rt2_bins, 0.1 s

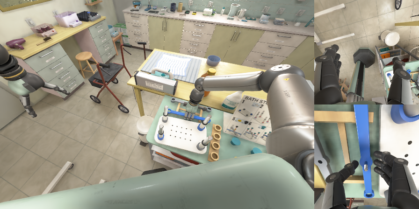R 519 -317 44, 0 0 -100, -91 42 0, 37, tips 0 -29 145, 23 25 146, 0 25 146, -23 25 146. L 517 429 365, -1 0 -100, 65 -76 -1, 126, tips 0 76 145, 23 -74 147, 0 -74 147, -23 -74 147. Base. Camera 129 -11 763, 59 -10 -80, -16 -99 0

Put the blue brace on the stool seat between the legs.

0 128 128 126 128 128 128 196 128 129 128 128 126 128 128 126 128 128 126 128 128 128 128 128 128 128 0 128 128 128 128 128 128 128 128 128 128 128 128 128 128 128
